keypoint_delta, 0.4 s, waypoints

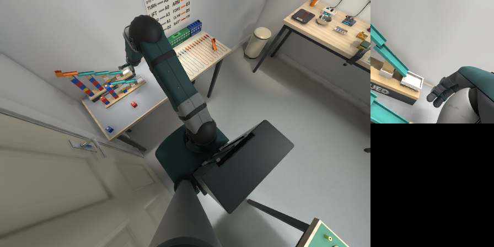R -369 681 657, -16 99 -5, -44 -3 90, 46, tips 15 17 124, 21 77 126, 4 78 125. Base. Camera 1583, 0 93 36, 100 0 0

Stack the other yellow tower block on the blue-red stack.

R651558576437490506490493511t500500500i500500500m500500500 B500500500
